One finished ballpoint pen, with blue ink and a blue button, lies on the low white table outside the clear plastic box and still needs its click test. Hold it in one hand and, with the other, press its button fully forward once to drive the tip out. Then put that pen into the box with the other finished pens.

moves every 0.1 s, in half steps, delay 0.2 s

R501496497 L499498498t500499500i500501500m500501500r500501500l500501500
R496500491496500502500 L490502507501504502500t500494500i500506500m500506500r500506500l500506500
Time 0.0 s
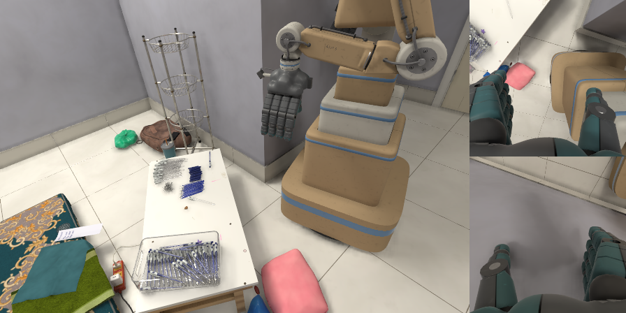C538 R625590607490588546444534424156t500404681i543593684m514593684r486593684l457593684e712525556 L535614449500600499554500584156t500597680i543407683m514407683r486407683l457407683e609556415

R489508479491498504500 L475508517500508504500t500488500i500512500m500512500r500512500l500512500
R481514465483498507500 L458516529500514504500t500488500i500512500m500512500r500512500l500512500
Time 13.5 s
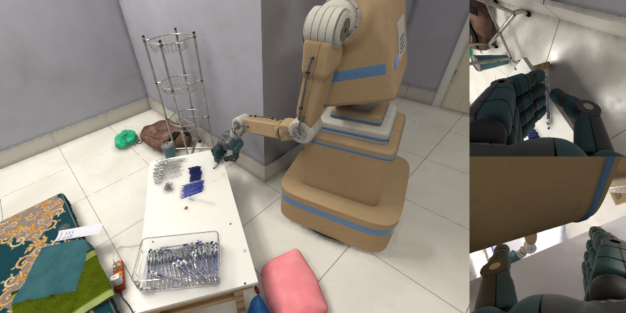C538 R579658542437448442529415544156t500404681i543593684m514593684r486593684l457593684e655625546 L465708526457588523577548459007t500518680i543485684m514485684r486485684l457485684e554629459

Li500505500r500498500l500505500
Lm500497500
hold
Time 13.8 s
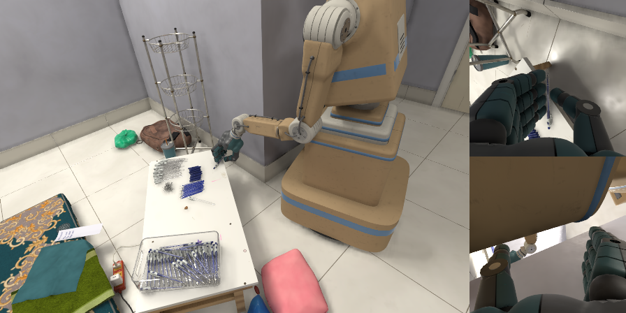C538 R579658542437448442529415544156t500404681i543593684m514593684r486593684l457593684e655625546 L465708526457588523577548459008t500520680i543486684m514486683r486486683l457486684e554629459

Li500505500l500505500
hold
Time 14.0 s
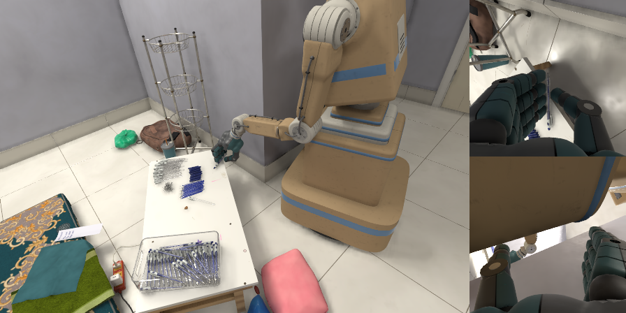C538 R579658542437448442529415544156t500404681i543593684m514593684r486593684l457593684e655625546 L465708526457588523577548459009t500521680i543486684m514486684r486486684l457486684e554629459

hold
Lt500495498i500502499m500502499r500502499l500502499
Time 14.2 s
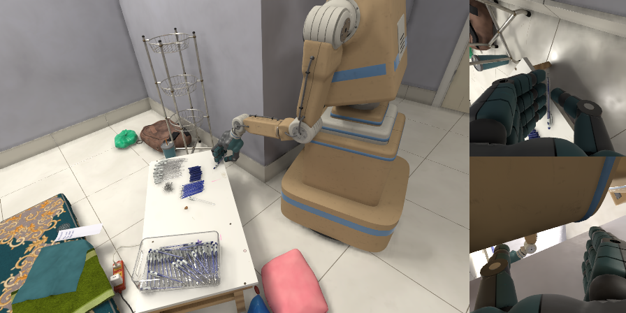C538 R579658542437448442529415544156t500404681i543593684m514593684r486593684l457593684e655625546 L465708526457588523577548459009t500521680i543486684m514486684r486486684l457486684e554629459

Lt500489496i500505498m500505498r500505498l500505498
Lt500483493i500508497m500508497r500508497l500508497
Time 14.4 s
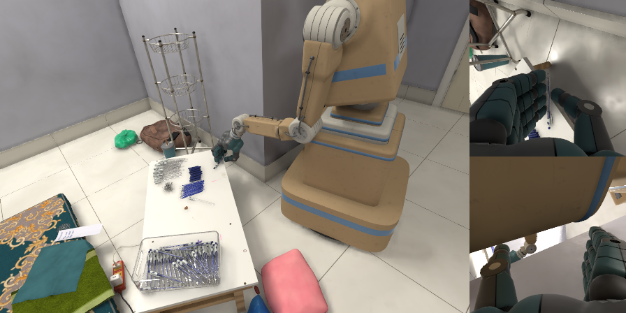C538 R579658542437448442529415544156t500404681i543593684m514593684r486593684l457593684e655625546 L465708526457588523577548459009t500521680i543486684m514486684r486486684l457486684e554629459

Ll500508497
Lm500508497r500508497l500508497
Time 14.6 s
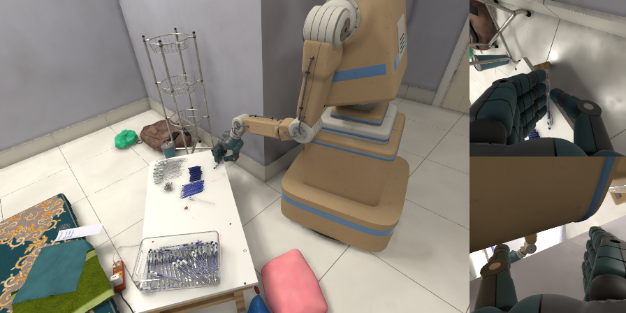C538 R579658542437448442529415544156t500404681i543593684m514593684r486593684l457593684e655625546 L465708526457588523577548459004t500517679i543487683m514487683r486487683l457487683e554629459

Li500508497
hold
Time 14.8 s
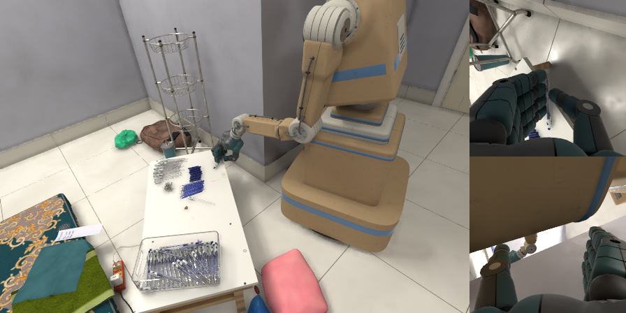C538 R579658542437448442529415544156t500404681i543593684m514593684r486593684l457593684e655625546 L465708526457588523577548459003t500516678i543487683m514487683r486487683l457487683e554629459

hold
L501492497
L501482497
L500466500
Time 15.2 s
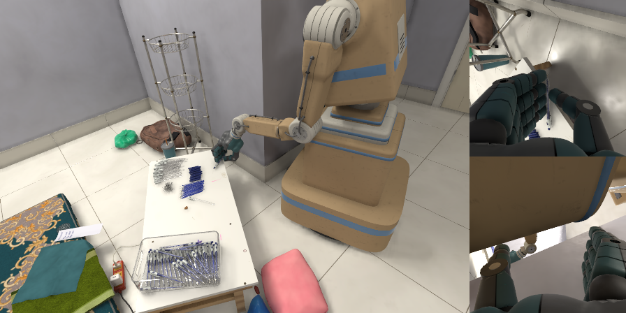C538 R579658542437448442529415544156t500404681i543593684m514593684r486593684l457593684e655625546 L465708526457588523577548459003t500516678i543487683m514487683r486487683l457487683e554629459

L500454500501500497500
L500454496504502489500
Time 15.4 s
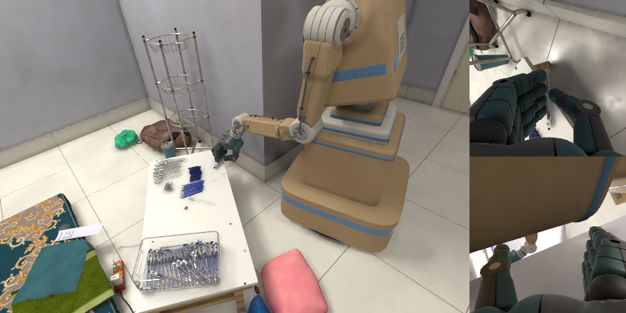C538 R579658542437448442529415544156t500404681i543593684m514593684r486593684l457593684e655625546 L465707526458588523577548459003t500516678i543487683m514487683r486487683l457487683e555629459

L504458489507506480500
L519458483508510473500
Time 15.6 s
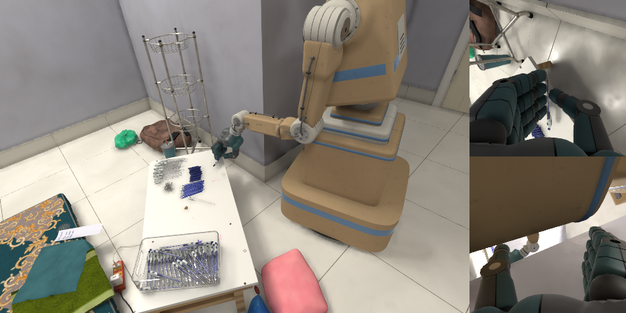C538 R579658542437448442529415544156t500404681i543593684m514593684r486593684l457593684e655625546 L465701526459588523578547459003t500516678i543487683m514487683r486487683l457487683e555629458

L537454480511516469500
L558460473513520470500
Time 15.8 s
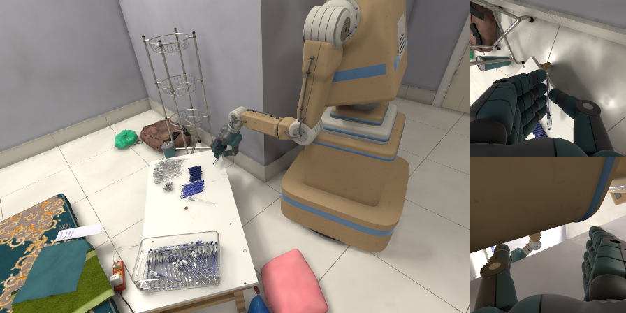C538 R579658542437448442529415544156t500404681i543593684m514593684r486593684l457593684e655625546 L466697524467591527581541458003t500516678i543487683m514487683r486487683l457487683e552630454

L573468468514520472500
L586478461515520474500
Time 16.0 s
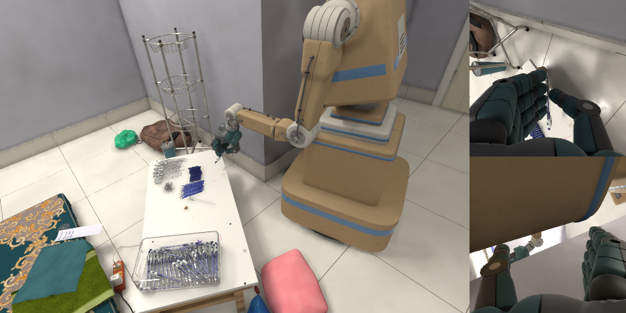C538 R579658542437448442529415544156t500404681i543593684m514593684r486593684l457593684e655625546 L471692522479592532582534455003t500516678i543487683m514487683r486487683l457487683e550630448

L590486457514518477500
L593494453513514479500t500489496m500508497r500508497l500508497
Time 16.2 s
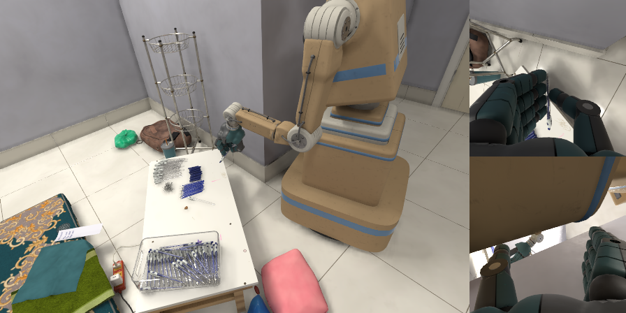C538 R579658542437448442529415544156t500404681i543593684m514593684r486593684l457593684e655625546 L480689518491592538582529450003t500516678i543487683m514487683r486487683l457487683e553630441

L597496452515512480500
L597494458517510479500
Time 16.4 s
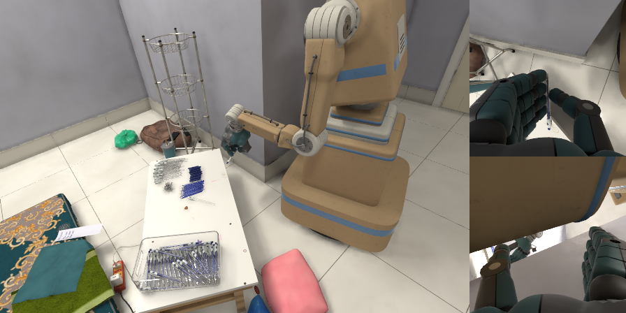C538 R579658542437448442529415544156t500404681i543593684m514593684r486593684l457593684e655625546 L488688515498591542581526448003t500516678i543487683m514487683r486487683l457487683e555630438

L599490466519510479500
L597482478520510476500
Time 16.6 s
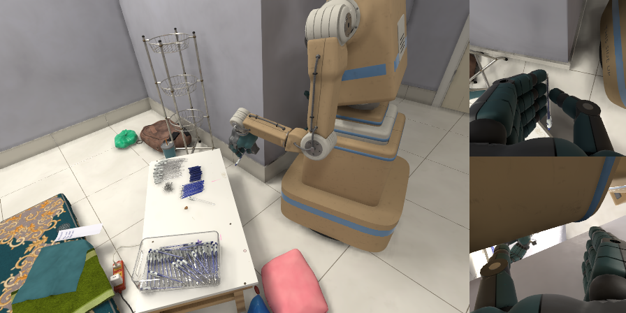C538 R579658542437448442529415544156t500404681i543593684m514593684r486593684l457593684e655625546 L501688509508587548580523445003t500516679i543487683m514487683r486487683l457487683e565629428

L592478487523510473500
L581474496524510470500
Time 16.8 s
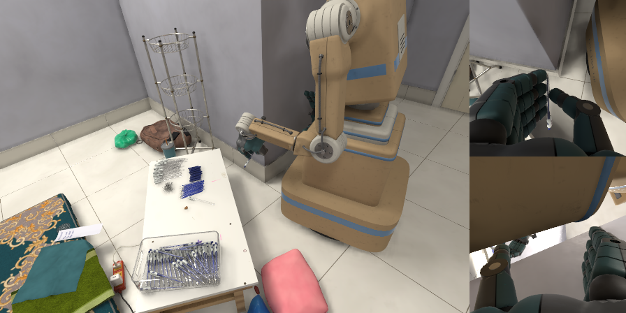C538 R579658542437448442529415544156t500404681i543593684m514593684r486593684l457593684e655625546 L509687507514584552580522444003t500516679i543487683m514487683r486487683l457487683e568628425

L572470501524508470500
L559466510525506472500
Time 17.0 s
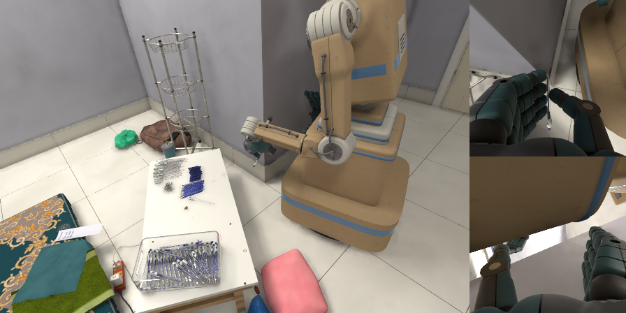C538 R579658542437448442529415544156t500404681i543593684m514593684r486593684l457593684e655625546 L522684505526576560580518443003t500516679i543487683m514487683r486487683l457487683e573626419

L550464511527506471500
L540462511527506471500
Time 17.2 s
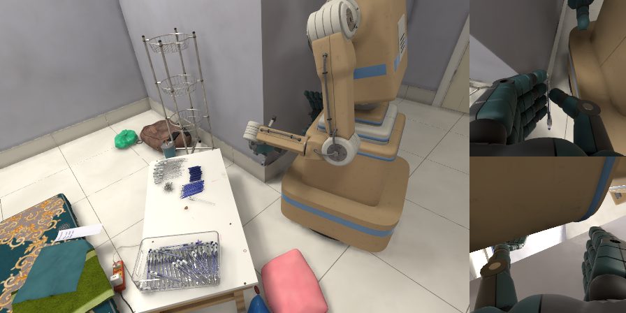C538 R579658542437448442529415544156t500404681i543593684m514593684r486593684l457593684e655625546 L529680506535567566580515442003t500516679i543487683m514487683r486487683l457487683e574625417

R497496499 L532460513527504471500
R496494500 L525458513525502472500
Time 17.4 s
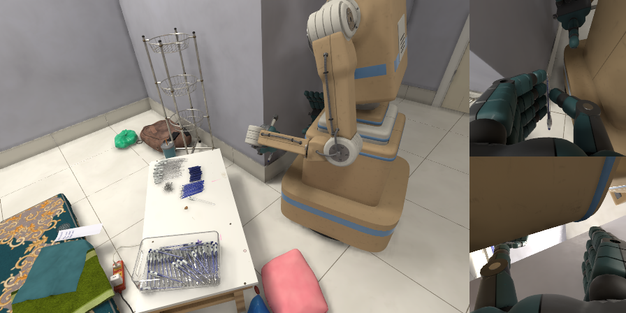C538 R579658542437448442529415544156t500404681i543593684m514593684r486593684l457593684e655625546 L534676508543556571581512442003t500516679i543487683m514487683r486487683l457487683e574624416

R495494498502500499500 L523458512525502472500
R493494499 L520460511525502472500
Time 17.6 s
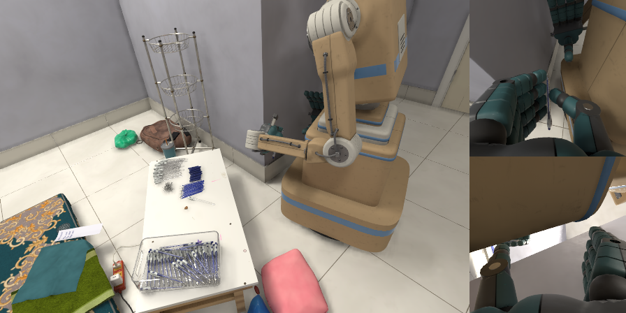C538 R578658542437448442529415544156t500404681i543593684m514593684r486593684l457593684e655625546 L538672509548544576581510442003t500516679i543487683m514487683r486487683l457487683e573624415

R493494499 L518460512524502470500
R491492499500498500500 L519460509525502472500
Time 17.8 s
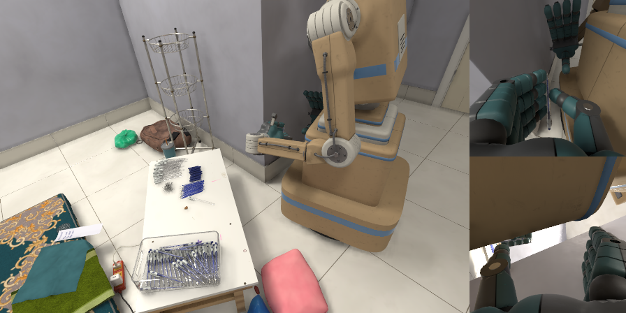C538 R577658542437449442529415544156t500404681i543593684m514593684r486593684l457593684e655625546 L540667511553532579582507443003t500516679i543487683m514487683r486487683l457487683e572625416

R493492499 L518462507525502472500
R494492501499498503500 L517464508525502472500i500509496
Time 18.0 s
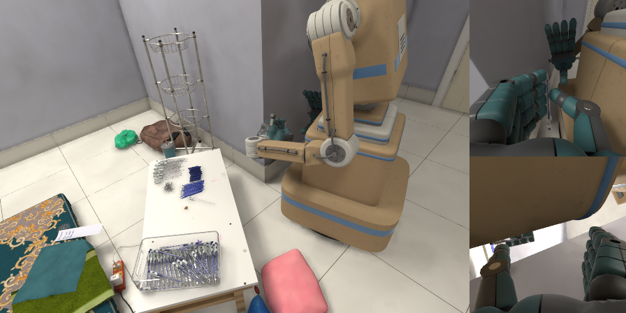C538 R577657542437449442529415544156t500404681i543593684m514593684r486593684l457593684e655625546 L542663512556518581582503443003t500516679i543487683m514487683r486487683l457487683e571625417

R496494500499498503500 L517464508525502472500
R496496500501498502500 L518466507526502474500
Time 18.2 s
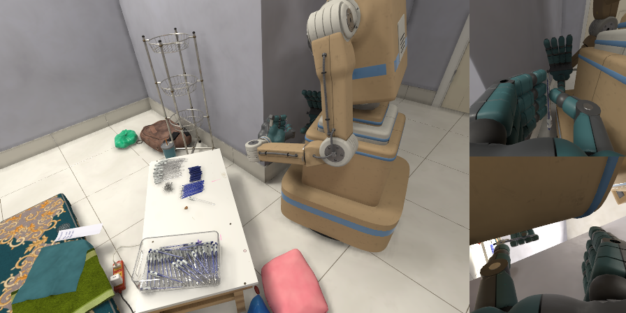C538 R576657542437449441528415544156t500404681i543593684m514593684r486593684l457593684e655625546 L544659513558504582582499442003t500516679i543487683m514487683r486487683l457487683e571626420

R500498500501498502500 L520468507526502474500
R502498499499498503500 L519470505526504474500
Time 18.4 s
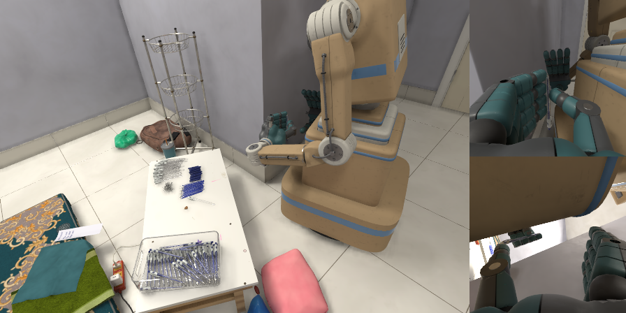C538 R575656542438448441529415545156t500404681i543593684m514593684r486593684l457593684e654626546 L545656514558494581581497442003t500516679i543487683m514487683r486487683l457487683e571626421

L520470507526504474500
L518474505523502477500
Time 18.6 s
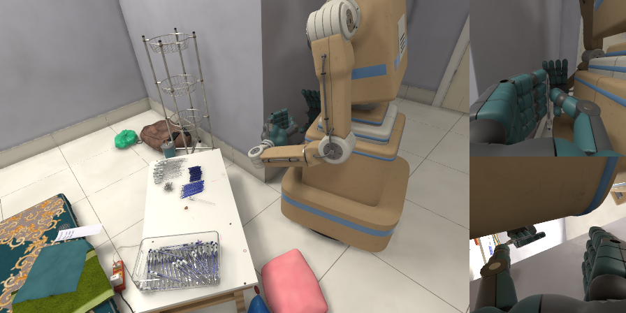C538 R575656542439448440529415545156t500404681i543593684m514593684r486593684l457593684e654626546 L547652514557480580581495441003t500516679i543487683m514487683r486487683l457487683e572627424

R502498499501498502500 L517478504518502481500
L514484503514502487500
